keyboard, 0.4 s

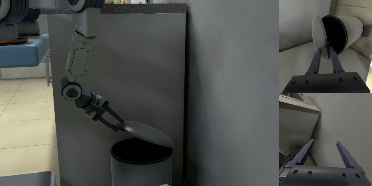R 7 -115 945, 57 38 73, 81 -37 -45, 80. L -86 389 1108, 57 69 45, -57 73 -38, 28. Camera 858, 0 24 97, 100 1 0

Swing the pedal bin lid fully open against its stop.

L> d41 r65 w28 k5 e3 j2 x13
